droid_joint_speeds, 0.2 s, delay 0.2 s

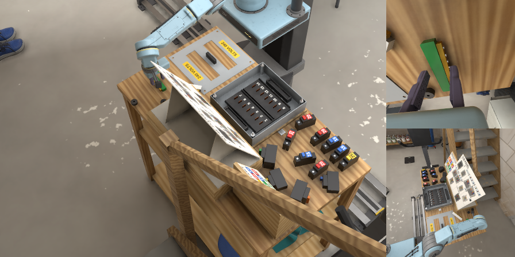R joints -27 64 -36 46 5 92 66, 732 177 24, 1 0 -100, 100 -3 1, 39. Torso joints 452. Base. Camera 1259 1343 1613, -27 -46 -84, -80 59 -6

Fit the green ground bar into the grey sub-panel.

[-0.02, -0.02, 0.00, 0.06, 0.02, -0.04, 0.01, 0.46, 0.000, 0.000, 0.000, 0.00]
